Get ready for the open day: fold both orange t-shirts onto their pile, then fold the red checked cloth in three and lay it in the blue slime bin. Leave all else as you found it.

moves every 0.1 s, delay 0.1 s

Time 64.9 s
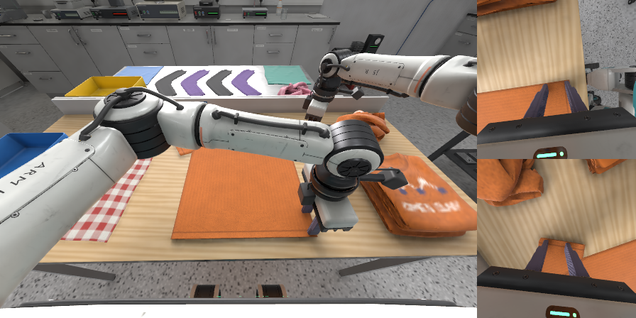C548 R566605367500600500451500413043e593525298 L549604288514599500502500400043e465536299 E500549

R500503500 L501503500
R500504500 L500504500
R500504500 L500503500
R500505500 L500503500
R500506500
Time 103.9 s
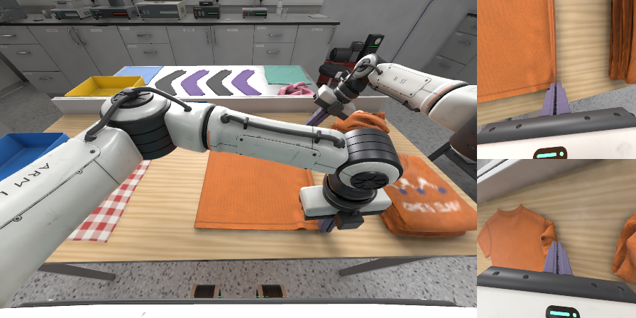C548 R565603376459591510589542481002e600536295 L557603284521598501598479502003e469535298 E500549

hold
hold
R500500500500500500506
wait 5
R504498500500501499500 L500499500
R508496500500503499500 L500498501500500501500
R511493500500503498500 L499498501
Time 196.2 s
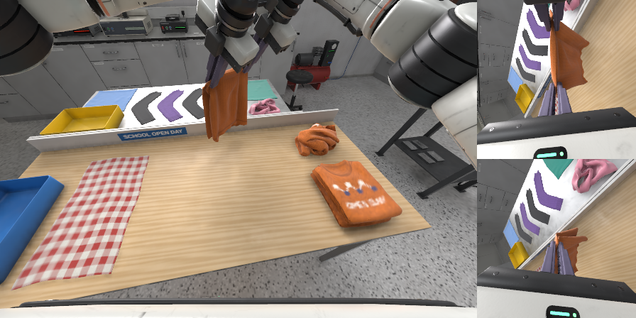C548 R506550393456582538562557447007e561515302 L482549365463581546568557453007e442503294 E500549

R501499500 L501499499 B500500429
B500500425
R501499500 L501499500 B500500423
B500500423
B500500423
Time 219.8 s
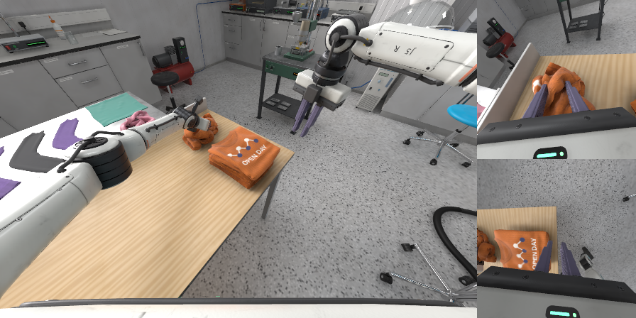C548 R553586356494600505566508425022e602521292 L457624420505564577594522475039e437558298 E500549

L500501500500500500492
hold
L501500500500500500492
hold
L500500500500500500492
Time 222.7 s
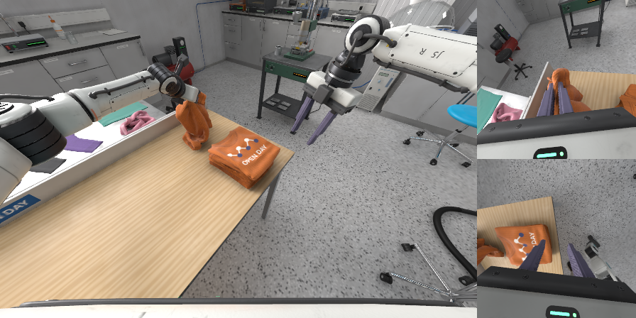C548 R554585349481598501556511418058e609523288 L452587416506564577594522475010e416540297 E500549

R500499493498503504500 L491465492502499499500e482483493
R500499493498503504500 L490464490502500498500e480485490
R500499493498503504500 L489463489503499498500e481487491
R500499492498503504500 L489463488503499499500e483486491
R501499492498503504500 L488462488502499499500e483484488
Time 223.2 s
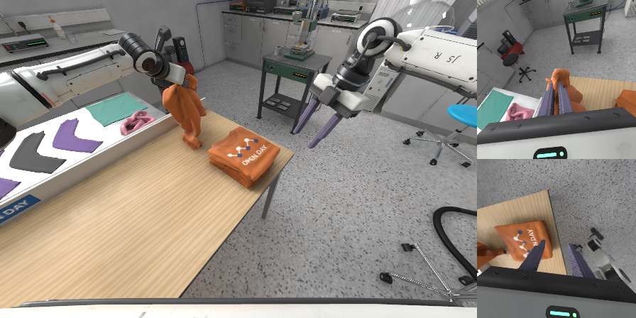C548 R554585345473596498550512414058e614525285 L447567410506559580595521478010e405533292 E500549

R501499492498503504500 L487462487502499498500
R500498492498503505500 L487460486503499498500
R500499492498504505500 L487460485503499499500
R501500492498504504500 L487460485503499499500
R500499492497503504500 L487460485503499498500
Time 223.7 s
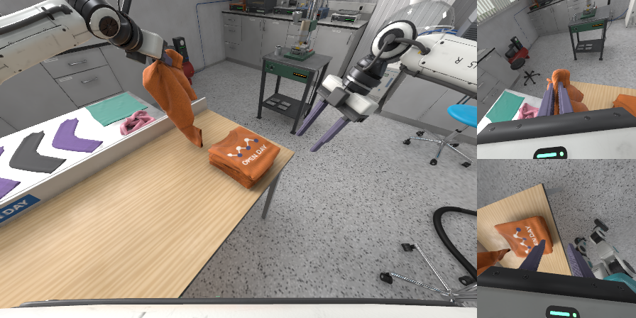C548 R554584341465594497543513411058e618526281 L439545402506555583596520480010e396524285 E500549

R500499492497504505500 L487459485503500497500e487487486
R500499492498504505500 L488458484502500496500e488485485
R501499491498503505500 L489457482503499495500
R501499491498503505500 L489457481503499495500
R500499492498504505500 L489457480503500495500
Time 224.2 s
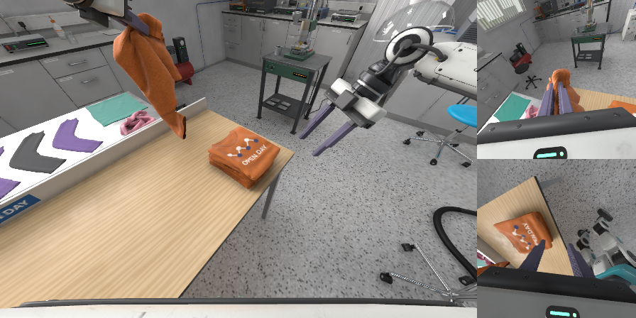C548 R555583336457590495536512408058e623528277 L433522393508549587597514483010e389518277 E500549

R500499492497504505500 L490456479503500495500
R501499491497503504500 L492457478503499495500
R501499492498503504500 L493459478503499495500e493489486
R500499492498504505500 L494461478503500495500
R500499491498504505500 L495462478503500495500
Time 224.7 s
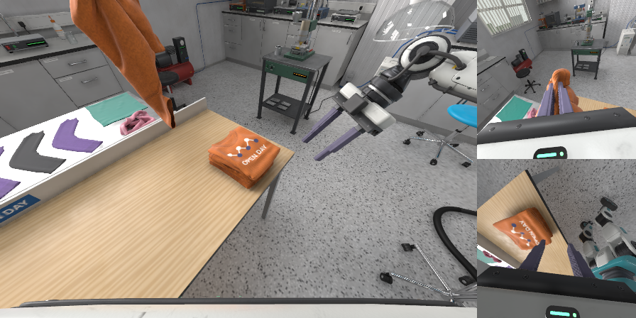C548 R555583332449586495528511405058e627530271 L428498381512543590598506484010e385512270 E500549

R500499492498503505500 L497465479503499495500
R501499492497503505500 L498468479503499495500
R501499492497504504500 L501469477503501497500
R500499492498504504500 L505470474503503499500
R500499492498503504500 L511471471502504499500
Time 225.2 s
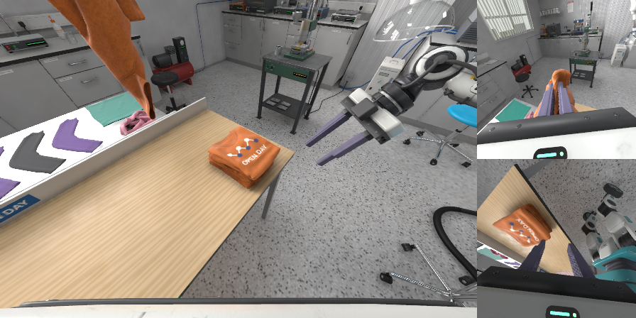C548 R555582327441581495520509402058e631532266 L427479368516537592599500483010e383508265 E500549

R501499493498503504500 L516472469502504499500e500488491
R501499493498503505500 L519476468502504499500
R500499492498503505500 L521480468502503500500
R500499493498503504500 L522485472502503500500
R500499493498503503500 L524491476502504499500
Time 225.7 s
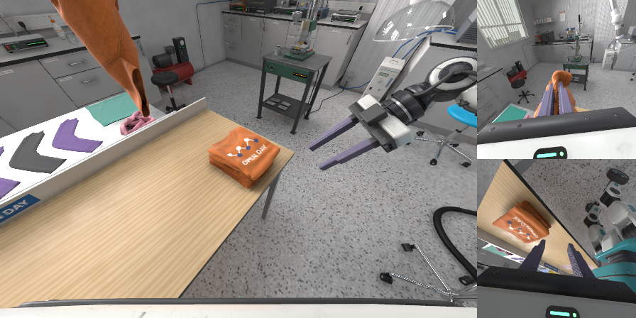C548 R555582323434575496514507401058e634534260 L437466351522532592597500476010e383503261 E500549

R501500494498503503500 L525495479501504499500
R500499494498502504500 L525497481500504500500
R500499494499502504500 L525498482500505500500
R500499494499503503500 L526498484500505500500e503493499
R500499494498503503500 L525498485500504500500
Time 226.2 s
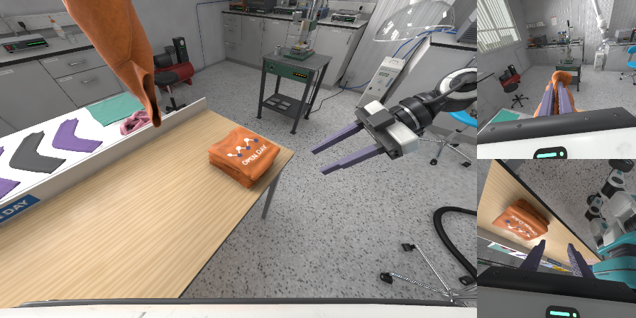C548 R555581320429571497508504400058e636535255 L451464340530531590595500469010e385500261 E500549

R501500495498502503500 L525498486500504499500
R501500496499502503500 L526499488500504499500
R500499495499502503500 L525499489500504500500
R500499495499502503500 L524499490500504500500
R500500496499502502500 L524500491500504500500
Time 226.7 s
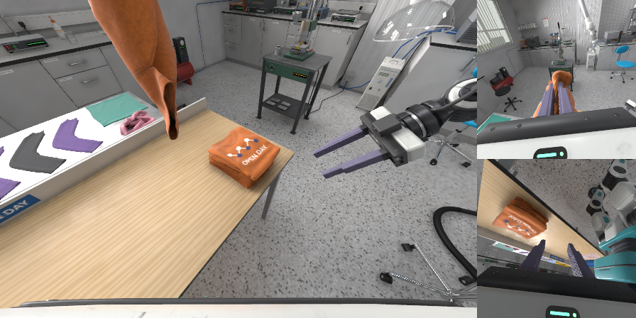C548 R556581317425566499503502400058e638535250 L465463333536531588593500462010e388496262 E500549

R500500496499501502500 L523500492500503500500
R500500496499501502500 L520499493500503500500
L512499496
hold
hold
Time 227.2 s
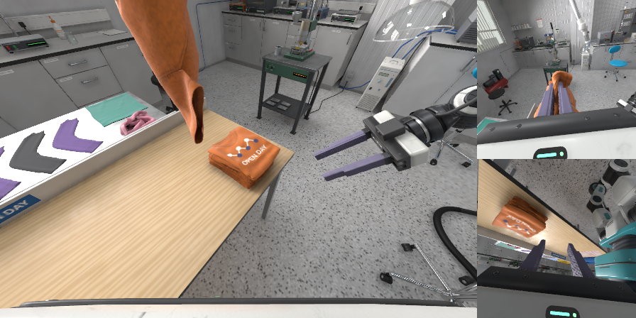C548 R556581315423564499501500400058e639536247 L475463330540531586591500458010e392493265 E500549

hold
hold
hold
L500500500
hold
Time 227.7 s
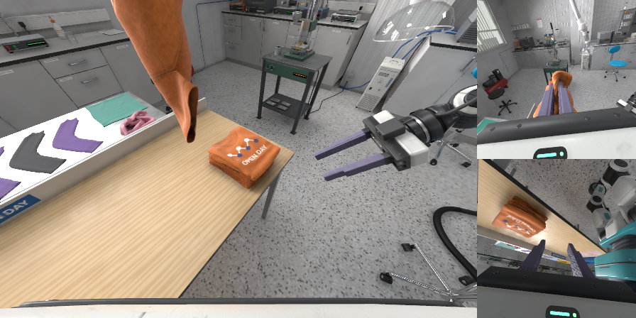C548 R556581315423564499501500400058e639536247 L475463330540531586591500458010e392493265 E500549

hold
hold
hold
hold
hold
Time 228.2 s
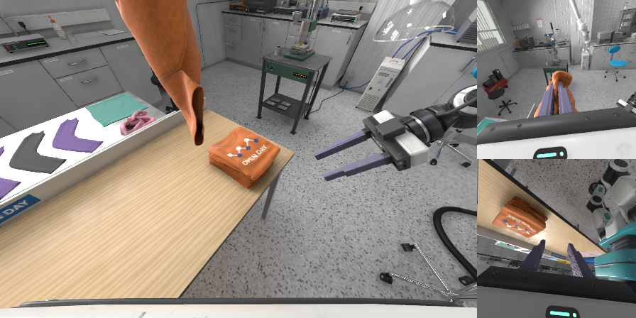C548 R556581315423564499501500400058e639536247 L475463330540531586591500458010e393493265 E500549

hold
hold
hold
hold
hold
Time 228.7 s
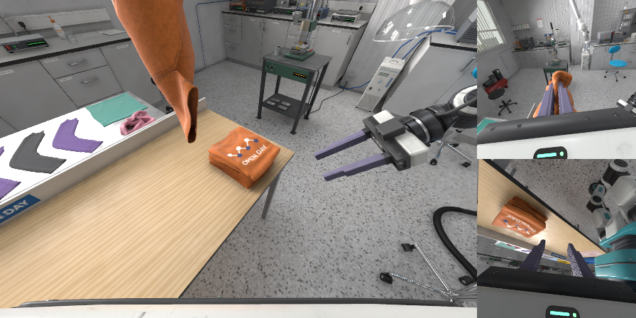C548 R556581315423564499501500400058e639536247 L475463330540531586591500458010e393493265 E500549

hold
hold
hold
hold
hold
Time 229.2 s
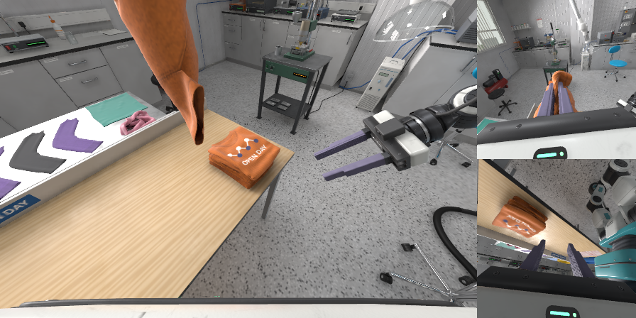C548 R556581315423564499501500400058e639536247 L475463330540531586591500458010e393493265 E500549

hold
hold
hold
hold
hold
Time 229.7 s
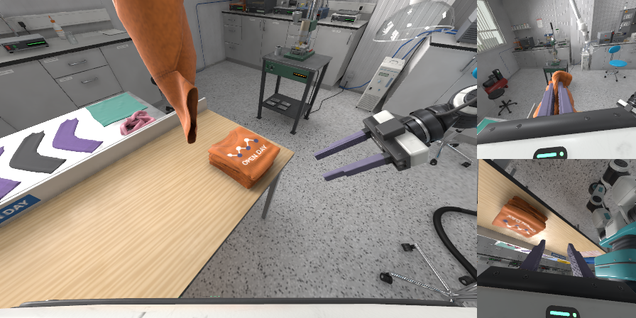C548 R556581315423564499501500400058e639536247 L475463330540531586591500458010e393493265 E500549

hold
hold
hold
hold
hold
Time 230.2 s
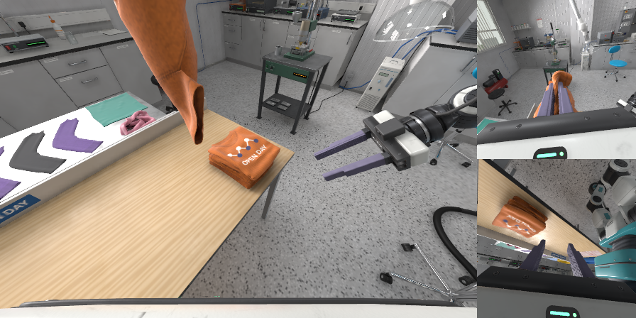C548 R556581315423564499501500400058e639536247 L475463330540531586591500458010e393493265 E500549

hold
hold
hold
B500500502
B500500509
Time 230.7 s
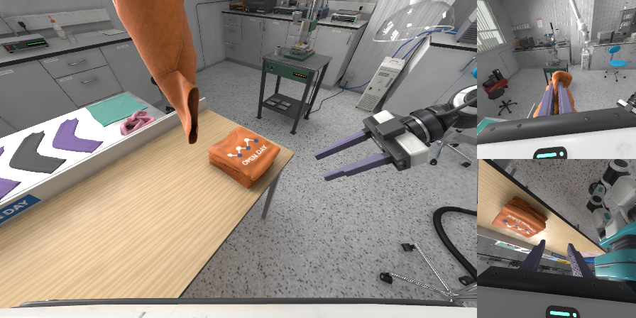C548 R556581315423564499501500400058e639536247 L475463330540531586591500458010e393493265 E500549

B500500519
B500500530
B500500539
L499500500 B500500548
R499500501 L499500499 B500500556
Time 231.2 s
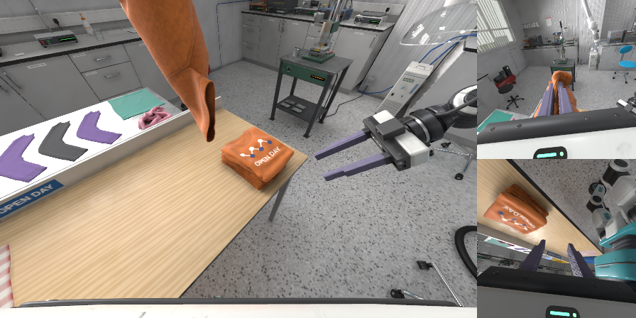C548 R556581315423564499501500400058e639536245 L475463330540531586591500458010e393493267 E500549

L499500499500499500500 B500500563
B500500568
B500500573
L499500500 B500500576
B500500577
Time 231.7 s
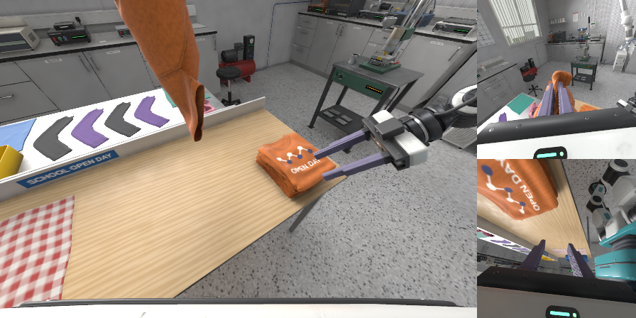C548 R555581315423564499501500400058e639536244 L475463329539531587591500459010e394493268 E500549

R500499500500500500500 B500500577
L500499500500500500497 B500500576
R500500500 L500499500500500500497 B500500573
L500500500500499500497 B500500568
L501500499500499500497e499498497 B500500562
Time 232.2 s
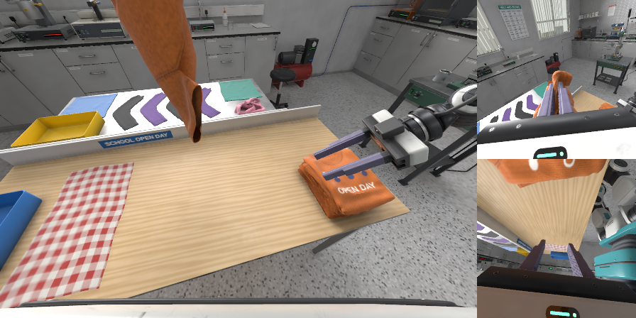C548 R555581316423564499502500400058e639536244 L474463330539531587591500459010e394493268 E500549

L501500499500500500497e499498497 B500500556
L500499500500500500497 B500500549
L500500501500500500497 B500500540
R501500499 L501500500500500500497 B500500530
L501500500500500500497 B500500519
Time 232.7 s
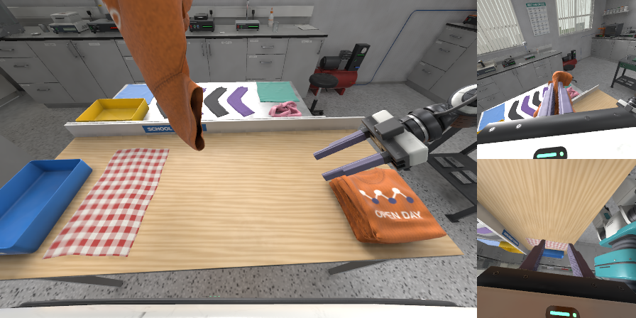C548 R555581315423564499502500400058e639536246 L475463330539531587591500459009e393492265 E500549

L501500500500499500497 B500500509
R501500500 L501500500500499500497
L501500500500500500497
L500499500500500500497
L499500500500500500497
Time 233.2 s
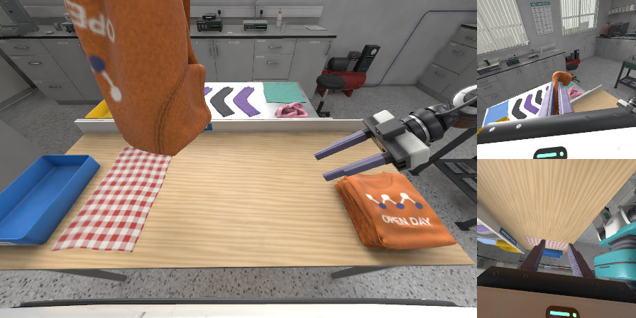C548 R556581315423564499501500400058e639536248 L475463330539531587591500459009e392492264 E500549

L500500500500500500497
L500500500500500500497
L500500500500500500497
L500500500500500500497
L500500500500500500497
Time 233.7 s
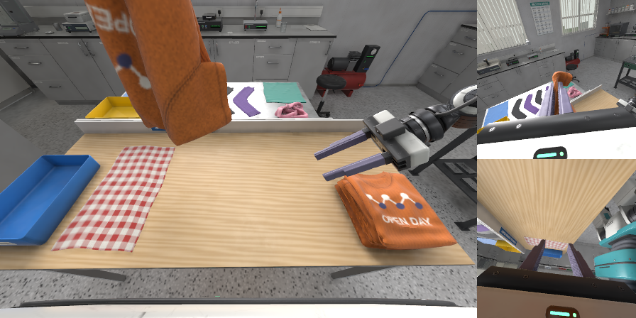C548 R556581315423564499501500400058e639536247 L475463330540531586591500458009e392492264 E500549

L500500500500500500497
hold
hold
hold
hold
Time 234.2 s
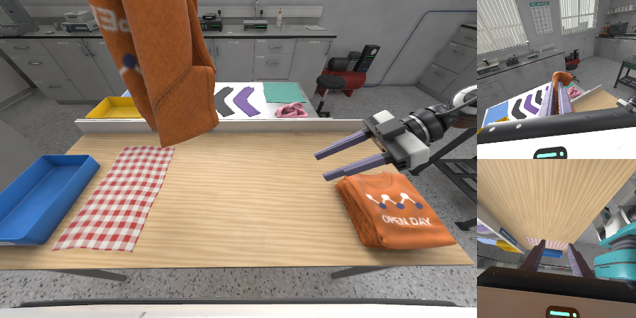C548 R556581315423564499501500400058e639536247 L475463330540531586591500458009e392492264 E500549

hold
hold
hold
L500500500500500500497
L500500500500500500497
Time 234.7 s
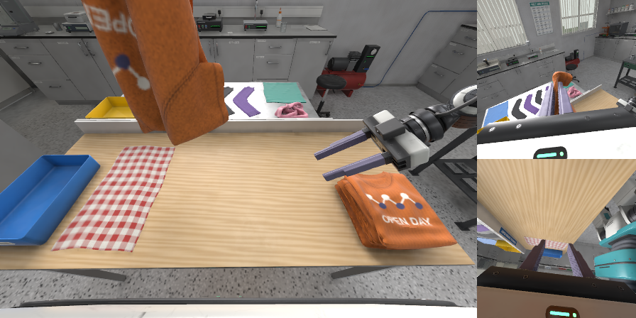C548 R556581315423564499501500400058e639536248 L475463330540531586591500458009e392492264 E500549

hold
hold
hold
hold
hold
